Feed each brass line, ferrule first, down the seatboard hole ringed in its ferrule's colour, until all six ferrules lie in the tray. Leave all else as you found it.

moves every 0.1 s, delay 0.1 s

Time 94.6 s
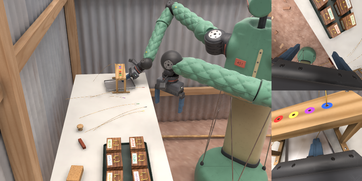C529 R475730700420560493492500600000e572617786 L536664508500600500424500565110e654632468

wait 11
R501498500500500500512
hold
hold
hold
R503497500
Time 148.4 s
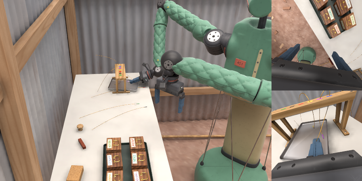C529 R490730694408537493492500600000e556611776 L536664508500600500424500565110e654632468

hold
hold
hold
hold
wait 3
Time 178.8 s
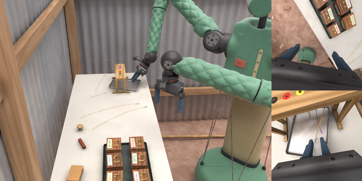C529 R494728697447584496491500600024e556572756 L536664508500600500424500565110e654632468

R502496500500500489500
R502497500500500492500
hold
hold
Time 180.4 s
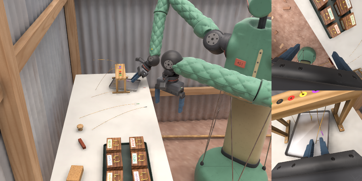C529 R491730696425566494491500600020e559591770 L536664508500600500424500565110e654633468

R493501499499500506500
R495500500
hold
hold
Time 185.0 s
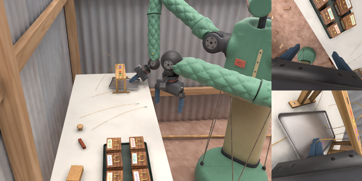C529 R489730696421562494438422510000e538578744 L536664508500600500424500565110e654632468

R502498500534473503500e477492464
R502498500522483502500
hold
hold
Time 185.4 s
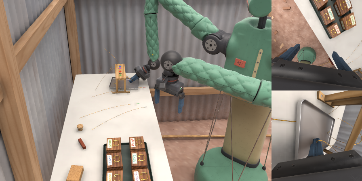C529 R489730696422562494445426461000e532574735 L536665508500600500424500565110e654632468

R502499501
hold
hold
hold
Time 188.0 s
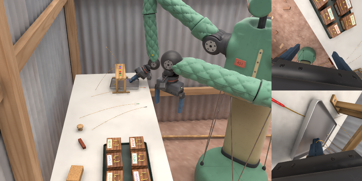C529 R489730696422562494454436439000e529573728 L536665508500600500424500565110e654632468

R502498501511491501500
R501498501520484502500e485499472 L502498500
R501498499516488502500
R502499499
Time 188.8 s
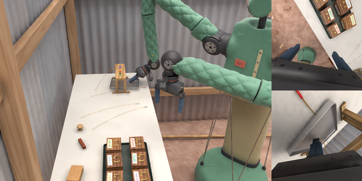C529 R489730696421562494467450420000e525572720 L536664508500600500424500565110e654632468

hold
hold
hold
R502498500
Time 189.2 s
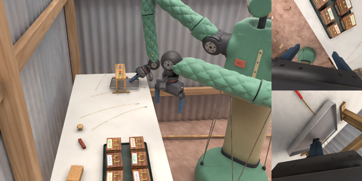C529 R489730696422562494467450420000e525572720 L536665508500600500424500565110e654632468

hold
hold
hold
hold
hold
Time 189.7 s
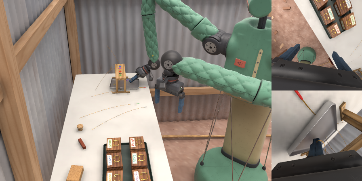C529 R489730696422562494467450420000e525572720 L536665508500600500424500565110e654632468

hold
hold
hold
hold
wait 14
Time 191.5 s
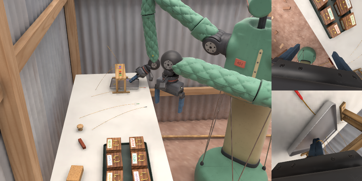C529 R489730696422562494467450420000e525572720 L536665508500600500424500565110e654632468

hold
hold
hold
hold
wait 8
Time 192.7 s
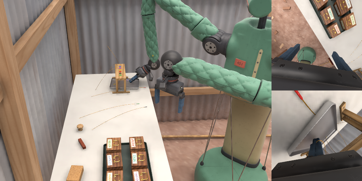C529 R489730696422562494467450420000e525572720 L536665508500600500424500565110e654632468

hold
hold
hold
hold
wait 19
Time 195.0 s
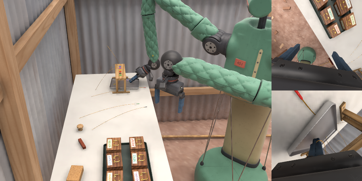C529 R489730696422562494467450420000e525572720 L536665508500600500424500565110e654632468

hold
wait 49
R502492503494504500500
R504486505489508499500
R505482506486511499500
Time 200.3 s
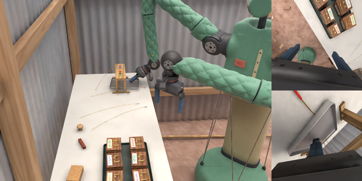C529 R489728697421562493464445425000e529569722 L536665508500600500424500565110e654632468

R504483505484513499500
R503489503476519498500e518500528
R501496502467526497500e520510539 L501499500
R501499501462530497500e521517545
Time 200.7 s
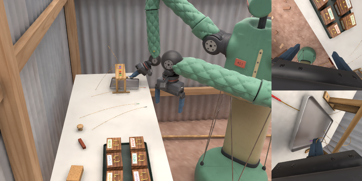C529 R490723698421562494447428455000e538567734 L536664508500600500424500565110e654632468

R501499500461530497500
R501498500462529497500
R502498500462529497500
R502498500462530497500e519523534
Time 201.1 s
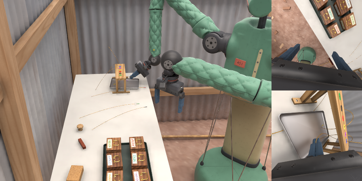C529 R490724698421562493439425527000e550575753 L536664508500600500424500565110e654632468

R501498500463530497500
R501498500463529497500
R501498500461530497500
R501498500462529497500
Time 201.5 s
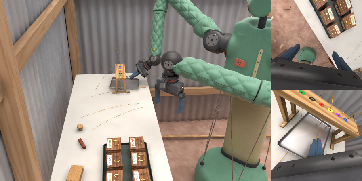C529 R490723698421561494462460583000e560584767 L536665508500600500424500565110e654632468

R502499501464528496500
R503499504478518495500
R504499508493506493500
R505499511500500491500
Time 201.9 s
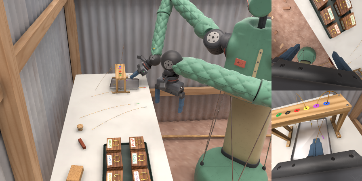C529 R491724699423564494492500600000e568589774 L536664508500600500424500565110e654632468

R506499511501499491500
R506499510501500492500
R504499509501500494500
hold
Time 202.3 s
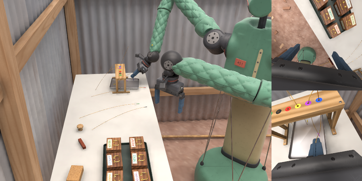C529 R493724704433574494492500600000e569581771 L536665508500600500424500565110e654632468

hold
hold
hold
hold
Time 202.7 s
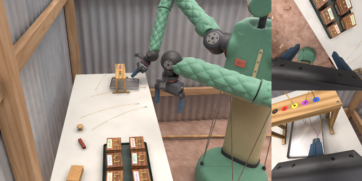C529 R493724704433574494492500600000e569581771 L536665508500600500424500565110e654632468

hold
hold
hold
hold
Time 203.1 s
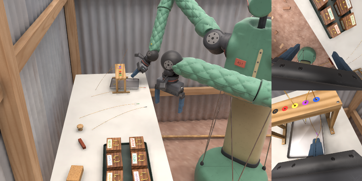C529 R493724704433574494492500600000e569581770 L536665508500600500424500565110e654632468

hold
hold
hold
hold
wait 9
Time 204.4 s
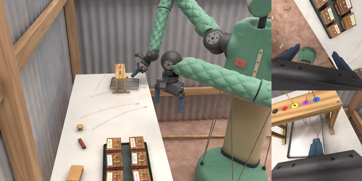C529 R493724704433574494492500600000e569581770 L536665508500600500424500565110e654632468

hold
hold
hold
hold
hold
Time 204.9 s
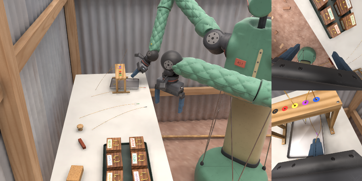C529 R493724704433574494492500600000e569581770 L536665508500600500424500565110e654632468

hold
hold
hold
hold
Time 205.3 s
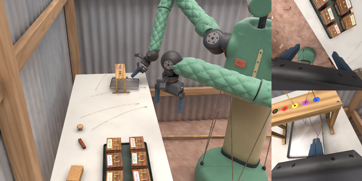C529 R493724704433574494492500600000e569581770 L536665508500600500424500565110e654632468

hold
hold
hold
hold
hold
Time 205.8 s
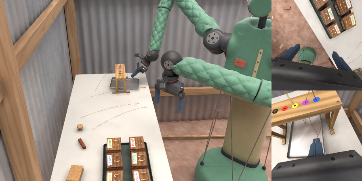C529 R493724704433574494492500600000e569581770 L536665508500600500424500565110e654632468

hold
hold
hold
hold
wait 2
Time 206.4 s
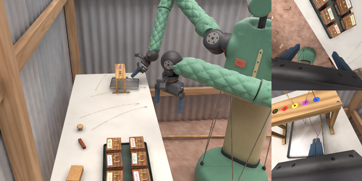C529 R493724704433574494492500600000e569581770 L536665508500600500424500565110e654632468

hold
hold
hold
hold
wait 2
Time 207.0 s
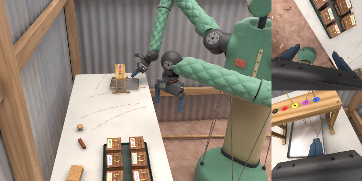C529 R493724704433574494492500600000e569581770 L536665508500600500424500565110e654632468

hold
hold
hold
hold
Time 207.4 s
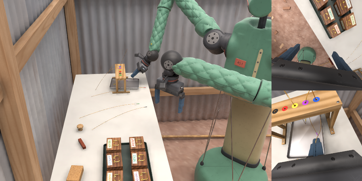C529 R493724704433574494492500600000e569581770 L536665508500600500424500565110e654632468

hold
hold
hold
hold
hold
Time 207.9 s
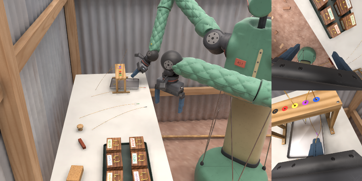C529 R493724704433574494492500600000e569581770 L536665508500600500424500565110e654632468

R502498501500500499500
R504498501500500496500
R505497501501500492500e486481479
R507496502501500488500
R508495502501500485500e480466462
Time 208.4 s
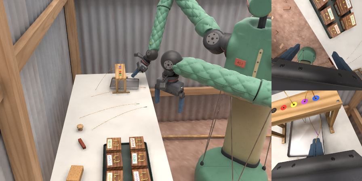C529 R494724705440579495492500600000e566573764 L536664508500600500424500565110e654633468

R509496501501500485500e476466458
R508497501501500486500e472468452
R508498502501500486500e469470446
R507499501501500488500e468474443
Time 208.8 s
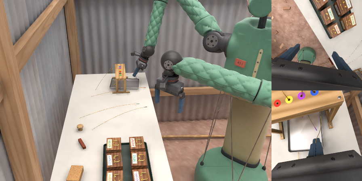C529 R497723705458591496492500600000e558558745 L536665508500600500424500565110e654632468

R507499501501500489500e466477438
R507499502501500488500e465480433
R508500501501500488500e464485430
R508501501501500489500e463491426
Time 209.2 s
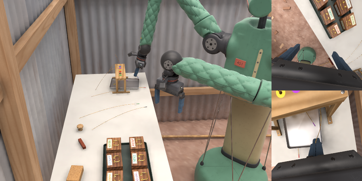C529 R499723706475597498492500600000e547549721 L536665508500600500424500565110e654632468

R508501501501500489500e462496421
R508502501501500489500e462502420
R509503502501500488500e463509422
R509504502501500487500e466516426
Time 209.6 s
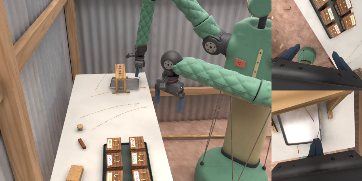C529 R502725706491600500492500600000e534547691 L536665508500600500424500565110e654632468

R510504502501500486500e466522426
R509504501501500487500e471524439
R507503501501500490500e479520462
R506501502500500494514e488514481
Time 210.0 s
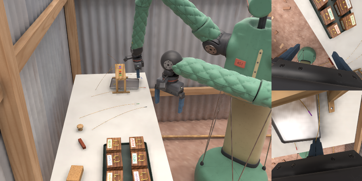C529 R505727706510599501492500600000e524554670 L536665508500600500424500565110e654632468

Re493508489
R502498501
hold
R500495500500500503506
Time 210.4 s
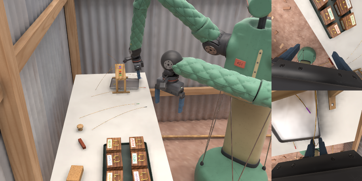C529 R506728707514599501492500600014e524555669 L536664508500600500424500565110e654632468

R498490500500500507500
R497485501499500511500
R497483502499500513500
R496483502499500514500
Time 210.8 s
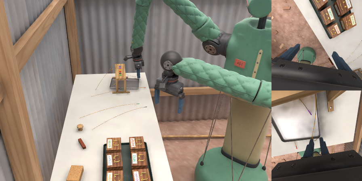C529 R505724707502600500492500600020e533547683 L536665508500600500424500565110e654632468

R496484501499500514500
R495486500499500513500
R493487501499500513500
R493487501499500513500
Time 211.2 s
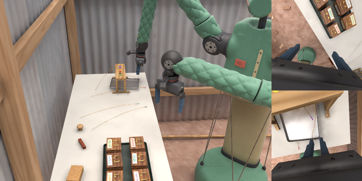C529 R502718707483598498492500600020e548542709 L536664508500600500424500565110e654632468

R493486502499500513500
R493486502499500514500e526510550
R490486502499500516500e525515550
R488485501499500517500e524518549
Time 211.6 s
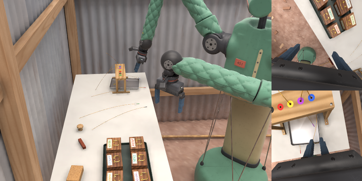C529 R498713708463593497492500600020e563545734 L536664508500600500424500565110e654632468

R487485502498500518500e521521544
R486485503498500519500e520526545
R485485503498500519500e520532547
R485485503499500519500e519537546
